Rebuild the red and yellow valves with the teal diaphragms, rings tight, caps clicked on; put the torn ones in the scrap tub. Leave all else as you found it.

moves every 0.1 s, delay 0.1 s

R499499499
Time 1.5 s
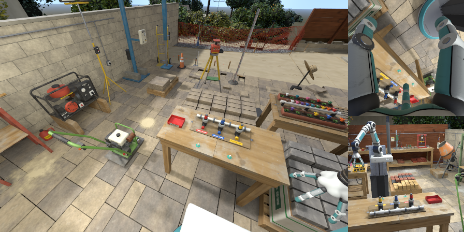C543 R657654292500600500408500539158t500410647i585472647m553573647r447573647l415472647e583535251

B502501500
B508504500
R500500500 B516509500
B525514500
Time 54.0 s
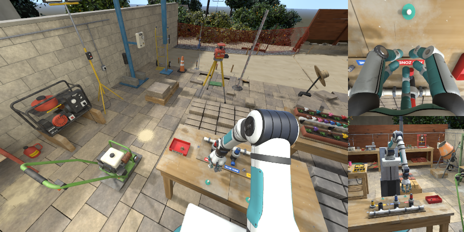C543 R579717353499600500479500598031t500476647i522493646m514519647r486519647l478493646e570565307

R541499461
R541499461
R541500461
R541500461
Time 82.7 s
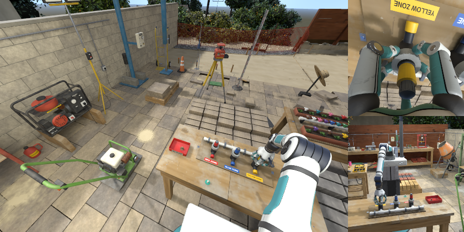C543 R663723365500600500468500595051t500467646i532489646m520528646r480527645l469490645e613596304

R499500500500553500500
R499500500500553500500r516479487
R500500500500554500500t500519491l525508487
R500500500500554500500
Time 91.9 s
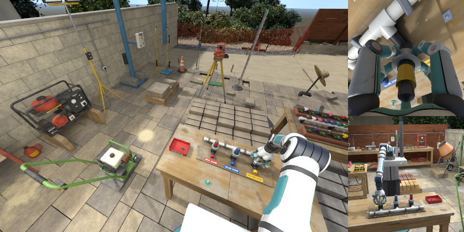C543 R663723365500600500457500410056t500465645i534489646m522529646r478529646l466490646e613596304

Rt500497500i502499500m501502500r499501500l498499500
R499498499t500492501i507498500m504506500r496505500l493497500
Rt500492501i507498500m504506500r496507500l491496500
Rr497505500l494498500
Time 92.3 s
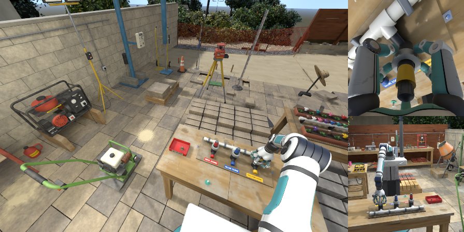C543 R663723365500600500457500410064t500460645i537488646m524532646r476532646l462488646e613596304

R499500499500498500500t500498501i503499501r499502501l498499501
R500500499500489500500t500499501m500501501l500500501
R500499499500478500500
R500499498500464500500
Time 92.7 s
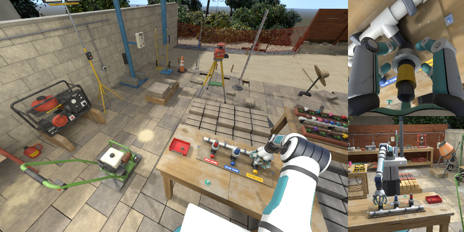C543 R663723365500600500468500405072t500457646i542487647m526536646r474535647l458486647e613596304

R499499499500453500500
R499499499500448500500
R499499499500446500500
R500499499500446500500
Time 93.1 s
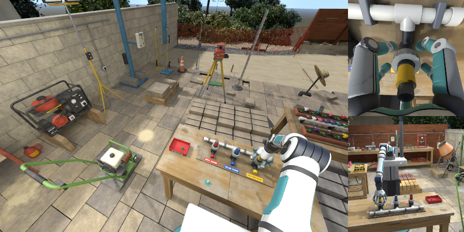C543 R663724365500600500536500407072t500456647i542487647m526536647r474535647l458487647e613596304

R500499499500446500500
R500499499500446500500
R500499499500447500500
R500499499500447500500
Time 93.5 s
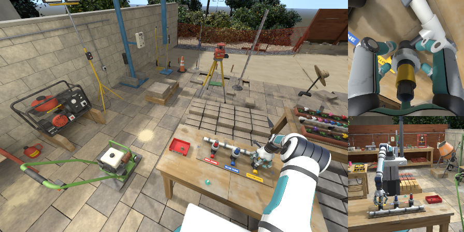C543 R663723365500600500592500461072t500456647i542487647m526536647r474535647l458487647e613596304

R499499499500446500500
R499499499500446500500
R500498499500447500500
R500498499500447500500
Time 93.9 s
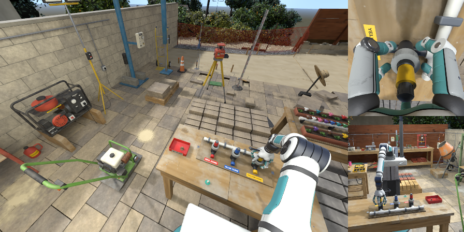C543 R663724365500600500592500539072t500456647i542487647m526536647r474535647l458487647e613596304

R500499499500447500500
R500499499500446500500
R500499499500446500500
R499499499500447500500
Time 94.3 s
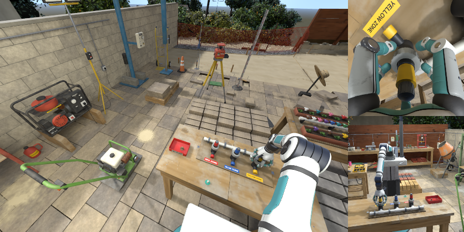C543 R663723365500600500537500593072t500456647i542487647m526536647r474535647l458487647e613596304

R499499499500447500500
R499499499500446500500
R500499499500446500500
R500499499500447500500
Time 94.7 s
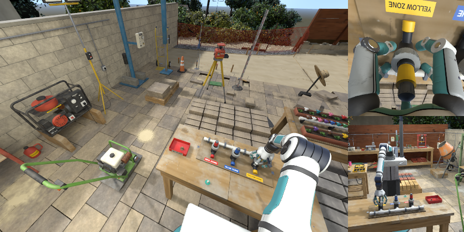C543 R663723365500600500459500591072t500456647i542487647m526536647r474535647l458487647e613596304

R500499499500447500500
R499499499500446500500t500502500i498501500m499498500r501499500l502501500
R499499499500446500500t500505500i495502500m497495500r504496500l505502500
R500499499500446500500t500505500r503496500
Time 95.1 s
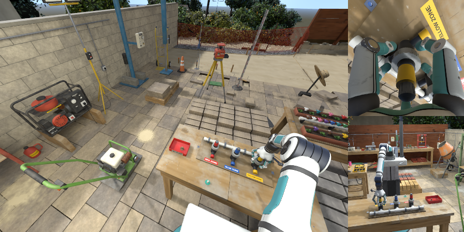C543 R663723365500600500406500535070t500457647i541487647m525535647r474535647l459487647e613596304

R500499499500447500500t500505500i495501500m497495500r503496500l505501500
R500499499500448500500t500505500i495501500m497495500r503496500l505501500
R499499499501456500500t500505500i495501500m497496500r503496500l505501500
R499499499501469500500t500508497i489504496m493490496r507490496l511504496
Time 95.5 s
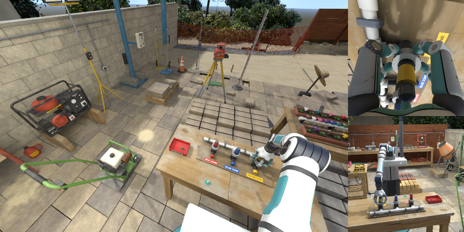C543 R663723365500600499409500459057t500464647i535489647m522530647r478530647l465489647e613596304

R500499499500491500500t500518492i474508487m484477487r516478488l525508488
R500499499500512500500t500521490i471509485m483475484r517477485l527509485
R500498499500531500500t500521490i471509485m482475484r517476485l528509485
R500498499500545500500t500523489i468510482m480473482r518474483l531509483
